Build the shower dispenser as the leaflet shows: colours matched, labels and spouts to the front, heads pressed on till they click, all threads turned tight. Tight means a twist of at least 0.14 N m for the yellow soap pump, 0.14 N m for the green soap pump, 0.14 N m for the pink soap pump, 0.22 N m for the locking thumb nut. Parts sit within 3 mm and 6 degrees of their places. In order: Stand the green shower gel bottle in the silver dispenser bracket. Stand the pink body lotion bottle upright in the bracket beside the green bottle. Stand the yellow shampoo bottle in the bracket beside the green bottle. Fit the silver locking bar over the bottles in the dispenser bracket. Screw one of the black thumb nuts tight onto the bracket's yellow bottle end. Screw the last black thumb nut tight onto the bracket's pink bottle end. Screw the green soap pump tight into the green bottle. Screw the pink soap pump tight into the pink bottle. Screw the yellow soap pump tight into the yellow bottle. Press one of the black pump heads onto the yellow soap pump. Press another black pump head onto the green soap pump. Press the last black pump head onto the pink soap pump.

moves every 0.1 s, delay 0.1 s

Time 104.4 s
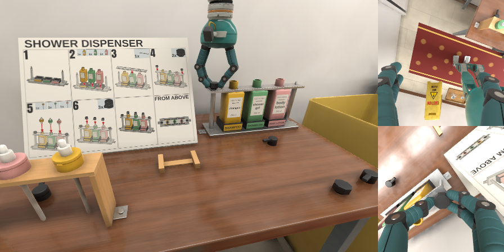C527 R517533367500600500408500539019t500481645i512518646m488517646e570466314 L388483235500600501589500545126t500575645i512426647m488426647e376459169 E473527

R500499500500492500500t500497500i500503500m500503500
R500499500500482500500t500497500i500504500m500504500
R500500500500470500500t500497500m500504500
R500501500501457500500i500503500
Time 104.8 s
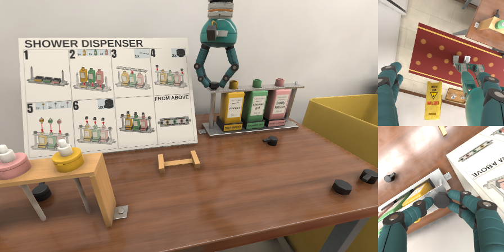C527 R517532367499600500402500519026t500478645i512521647m488521647e570467314 L388483235500600501589500545126t500575645i512426647m488426647e376459169 E473527

R500500500501446500500t500498500m500502500
R500499500501441499500
R500500501501440499500m500501500
R499501501500440499500m500501500
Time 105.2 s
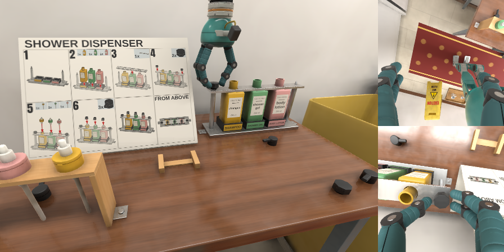C527 R517532367500600500418500443030t500475645i512523647m488523647e570467314 L388483235500600501589500545126t500575645i512426647m488426647e376459169 E473527

R499500500500440500500
R499500500501440500500
R500500500501441500500
R499500500501440500500
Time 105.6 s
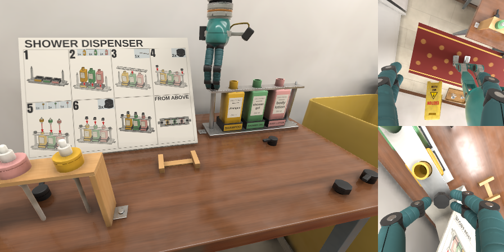C527 R517533367500600500493500400031t500475645i512523647m488524647e570469314 L388483235500600501589499545126t500575645i512426647m488426647e376459169 E473527

R499500500501440500500
R500500500501441499500
R500500499501440499500
R500500499500440500500
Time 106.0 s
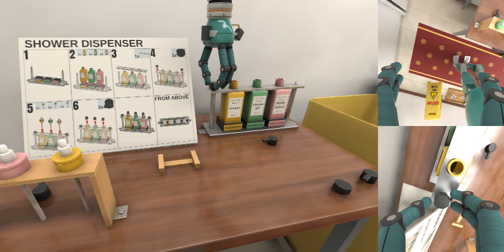C527 R517533368500600500574500432031t500475645i512523647m488524647e570469314 L388483235500600501589500545126t500575645i512426647m488426647e376459169 E473527

R500500500500441500500
R500500500501440500500
R500499499501440500500
R500499500501440499500e501497500
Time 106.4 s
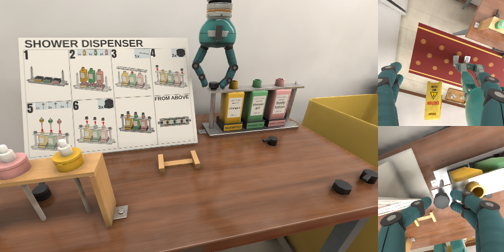C527 R517533367499600500599501515031t500475645i512523647m488524647e570470314 L388483235500600501589500545126t500575645i512426647m488426647e376459169 E473527

R500500500501441499500
R500500500500441500500
R501499499500440500500
R501500499501440500500
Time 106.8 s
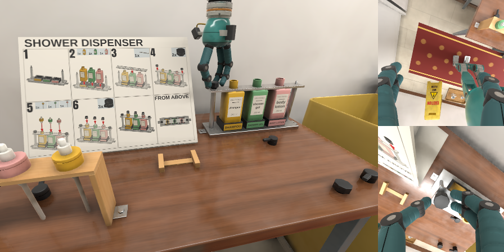C526 R514525371500600500550500587031t500475645i512523647m488524647e568462318 L387476238500600501589500545126t500575645i512426647m488426647e375451171 E473527

R501501500501442500500
R500500500500449500500
R500500500500459499500
R500500500500476500500
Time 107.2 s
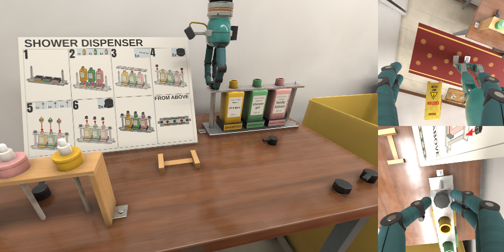C526 R515525370500600500472500596031t500475645i512523647m488524647e569463318 L386476238500600501589500545126t500575645i512426647m488426647e375451171 E473527

R500500500500492500500
hold
hold
hold
hold
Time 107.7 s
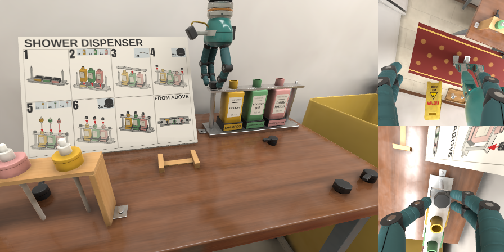C526 R515525370500600500459500591031t500475645i512523647m488524647e569463318 L387476238500600501589500545126t500575645i512426647m488426647e375451171 E473527

hold
R499500500
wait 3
Rt500505500i500495500m500495500
hold
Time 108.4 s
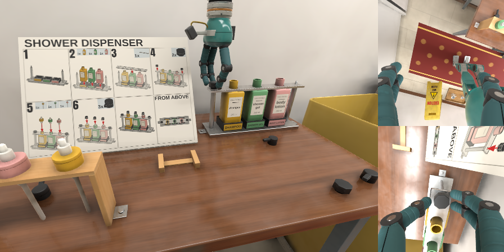C526 R515525370500600500459500591030t500476645i512523647m488523647e568463318 L387476238500600501589500545126t500575645i512426647m488426647e375451171 E473527

Rt500505500i500495500m500495500
Rt500505500i500495500m500495500
Rt500500499i500495500m500495500
Rt500503499i500497499m500497499
R500501500t500510496i500493497m500493497
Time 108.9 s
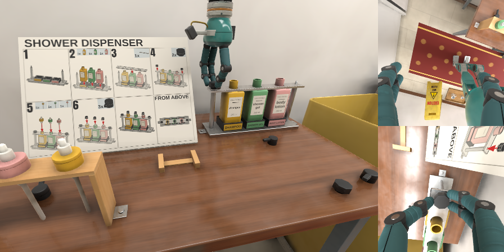C526 R514525370500600500459500591021t500479645i512518647m488518647e568463318 L387476238500600501589500545126t500575645i512426647m488426647e375451171 E473527

Rt500518493i500488495m500488495
R500500500500507500500t500519492i500487495m500487495
R500500500500521500500i500487495m500487495
R500500500500536500500
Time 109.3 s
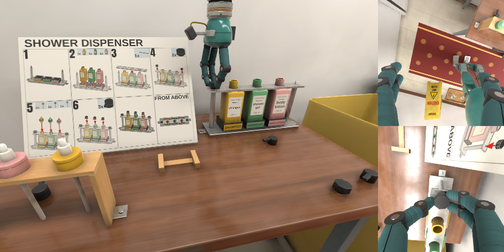C526 R514526370500600500472500596018t500482645i512517646m488517646e568463318 L387476238500600501589500545126t500575645i512426647m488426647e375451171 E473527

R500500500500548500500
R500500500500555501500
R500500500499558501500
R500500500499559500500
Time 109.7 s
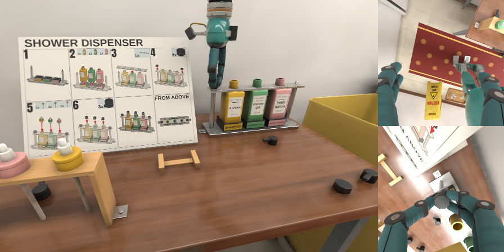C526 R514526370499600500548500588018t500482645i512517646m488517646e569463318 L387476238500600501589500545126t500575645i512426647m488426647e375451171 E473527

R500500500499558500500e498496500
R500500500500559500500
R500500500500559500500
R500500500499558500500
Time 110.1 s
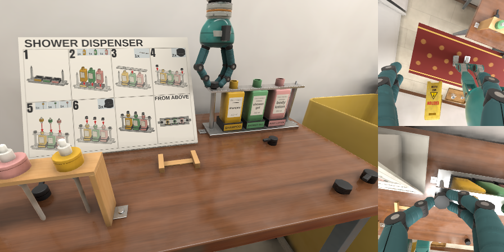C526 R514526370500600500598500519018t500482645i512517646m488517646e568462318 L387476238500600501589500545126t500575645i512426647m488426647e375452171 E473527

R500500500499558501500
R500500500500558500500
R501500500500558500500
R500500500499554500500
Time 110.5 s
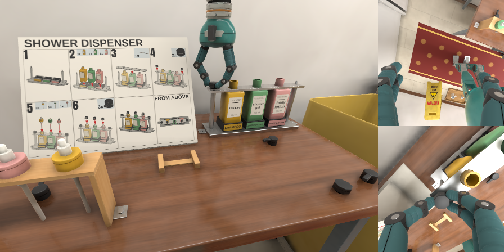C526 R514526371500600500578500437018t500481645i512517646m488517646e568462318 L387476238500600501589500545126t500575645i512426647m488426647e375452171 E473527

R500500500499546501500
R500500500500532500500
R500500499500515500500
hold
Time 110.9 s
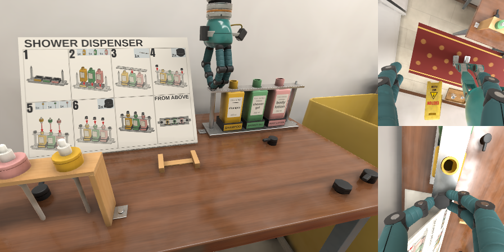C526 R514526371500600500540500408018t500481645i512517646m488517646e568462318 L387476238500600501589500545126t500575645i512426647m488426647e375452171 E473527

hold
R500500500500512500500t500521491i500484494m500484494
R500500500500526500500t500527487i500479491m500479491
R500500500500539500500
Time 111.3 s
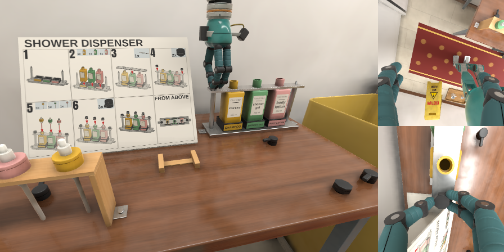C526 R514526371500600500521500402018t500482645i512516646m488517646e568462318 L387476238500600501589500545126t500575645i512426647m488426647e375452171 E473527

R500500499499548501500t500527486
R500500499499552501500m500478490e501495500
R500500499499551500500
R500500499499548500500
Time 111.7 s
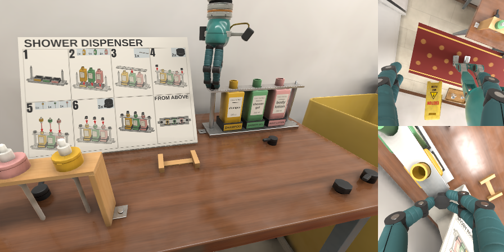C526 R515526371500600500450500413017t500482645i512516646m488517646e568460318 L387476238500600501589500545126t500575645i512426647m488426647e375452171 E473527

R500500499500544500500
R499500500500535500500
R499500500500526500500
R499500500500518501500
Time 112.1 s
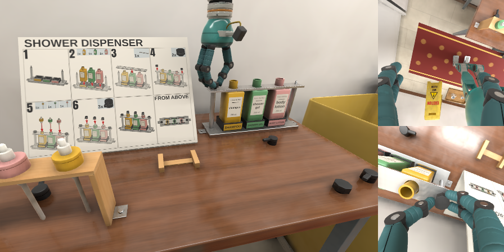C526 R515526370500600500413500450017t500482644i512514646m488518646e568460318 L387476238500600501589500545126t500575645i512426647m488426647e375451171 E473527

R499500501500513501500
Ri500483493m500476490
R499500502500503500500
hold
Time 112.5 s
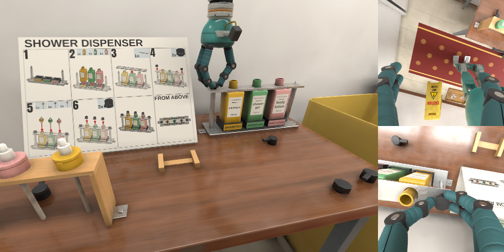C526 R515526370500600500408500460016t500483644i512513645m488519646e568460318 L387476238500600501589500545126t500575645i512426647m488426647e375451171 E473527

hold
R498499503501497501500t500520491i500488495m500480492
R498499503501495501500t500507498i500496499m500493498
R498499503500496500500t500499500i500501500m500501500
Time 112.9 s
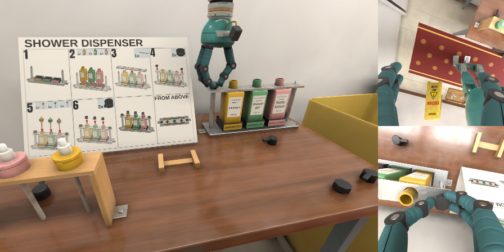C526 R515526370500600500410500457017t500482644i512513646m488519647e568460318 L387476238500600501589500545126t500575645i512426647m488426647e375451172 E473527

Rt500498500i500502500m500502500
Rt500497500i500503500m500503500
Rt500497500i500504500m500504500
R500500501t500495500i500508500m500504500
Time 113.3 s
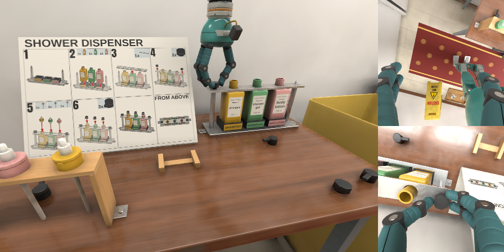C526 R515525371500600499410500456024t500478645i512517646m488522647e568460318 L387476238500600501589500545126t500575645i512426647m488426647e375451171 E473527

Rt500495500i500509500
R501498500t500495501i500508501m500503500
R501490500i500506501m500504500
R501481499500499500500t500498500
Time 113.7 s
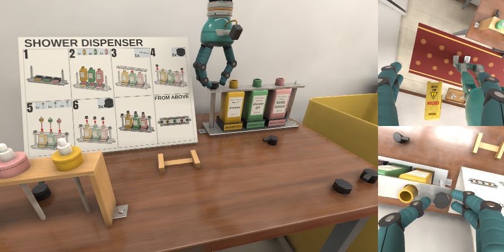C526 R515524371500600499410500456036t500472646i512526647m488526647e568459318 L387476238500600501589500545126t500575645i512426647m488426647e375451171 E473527

R504478495501496500500i500502500
R510481490500490500500t500499500
R519487481500480500500
R527495472500471500500
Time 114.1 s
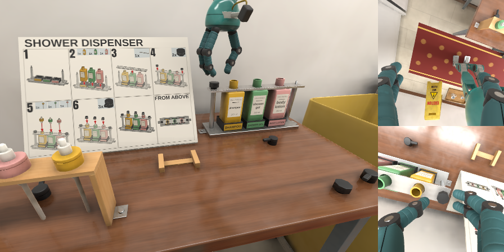C526 R519516366500600500419500442039t500471646i512528647m488528647e576454316 L386476238500600501589499545126t500575645i512426647m488426647e375451171 E473527

R534506465500464500500
R537515461500461500500
R538521459500460499500
R537523460499460499500
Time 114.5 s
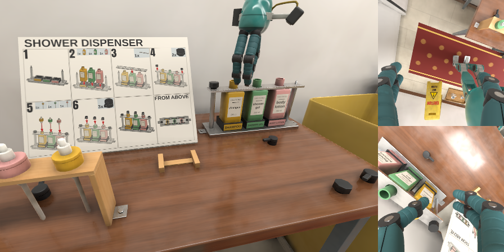C526 R535521350500600501462501407040t500471646i512528647m488528647e597453308 L387476238500600501589499545126t500575645i512426647m488426647e375451171 E473527

R537526460499460500500
R536528461499461500500
R536529462500462499500
R536530462500462499500
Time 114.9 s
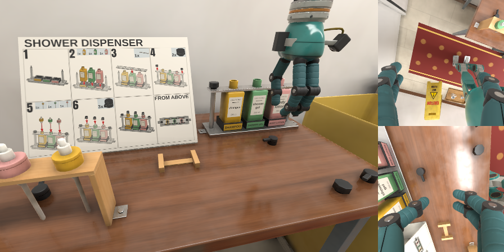C526 R551533333500600500521500402040t500471646i512528647m488528647e613452296 L387476238500600501589499545126t500575645i512426647m488426647e375451171 E473527

R534529464500463500500
R532527466500465500500
R527523471499470500500
R522519476499475500500
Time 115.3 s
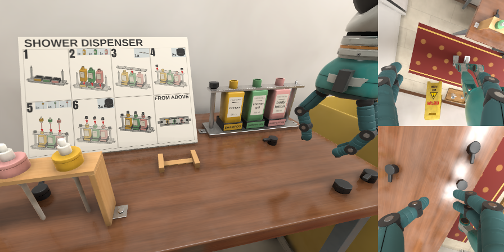C526 R565544318500600500566500425040t500471646i512528647m488528647e622449286 L387476238500600501589499545126t500575645i512426647m488426647e375451171 E473527

R517515483500483500500
R512511488500491500500
R506506493500496500500
hold
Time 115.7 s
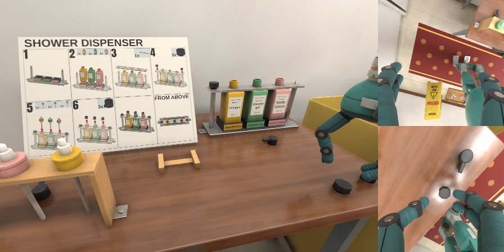C526 R570549312499600500578501438040t500471646i512528647m488528647e625448282 L387476238500600501589499545126t500575645i512426647m488426647e375451171 E473527

hold
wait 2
R501509499500500499500
R501517497
R500519497500501499500
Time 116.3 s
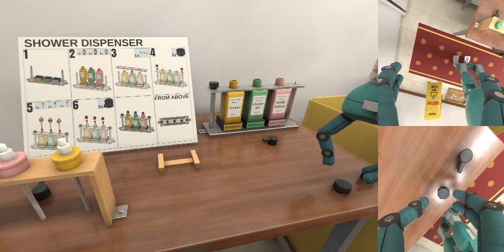C526 R570552312500600500578500438040t500471646i512528647m488528647e624450283 L387476238500600501589500545126t500575645i512426647m488426647e375451171 E473527

R500516499
R500512500
R500509501
hold
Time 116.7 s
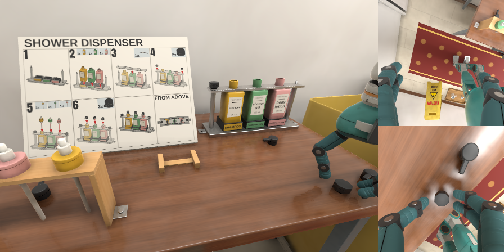C526 R570558311501600500578499437040t500471646i512528647m488528647e623453286 L387476238500600501589499545126t500575645i512426647m488426647e375451171 E473527

hold
hold
Rt500505500i500495500m500495500
hold
Rt500505500i500495500m500495500
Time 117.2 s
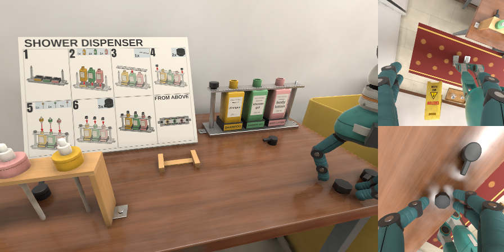C526 R570559311501600500578500437036t500473646i512526647m488526647e623453286 L387476238500600501589500545126t500575645i512426647m488426647e375451171 E473527

Rt500505500i500495500m500495500
Rt500505500i500495500m500495500
Rt500505500i500495500m500495500
Rt500505500i500495500m500494500
